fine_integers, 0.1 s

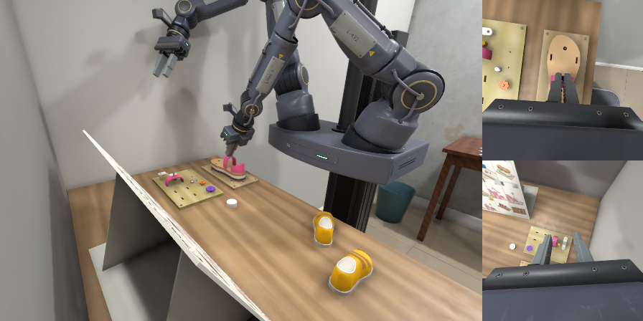R 499 -354 1156, 54 21 -82, 36 -93 0, 35. L 307 -249 878, 4 -50 -87, -100 -7 0, 3. Base. Camera 767 447 1173, -55 -75 -37, -81 59 2
49917,-35395,115560,-28413,-5305,-9018,3520,30725,-24868,87764,19985,-18699,5360,347,0,0,0

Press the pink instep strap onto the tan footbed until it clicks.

49911,-35405,115505,-28417,-5308,-9013,3520,30719,-24918,87326,19957,-18674,5391,0,3,1,-1
